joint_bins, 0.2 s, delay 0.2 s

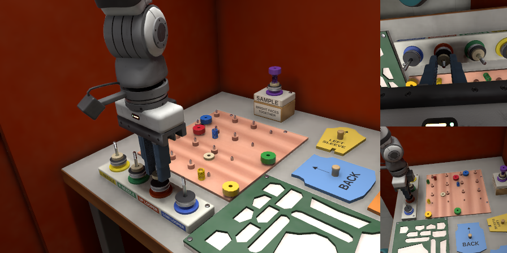R joints 8 30 131 1 19 23, 448 -54 57, 0 1 -100, 53 85 1, 21. Torso joints 526. Base. Camera 7 -243 368, 86 25 -45, 23 -97 -9

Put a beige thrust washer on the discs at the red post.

128 130 128 128 126 128 30 128 128 128 128
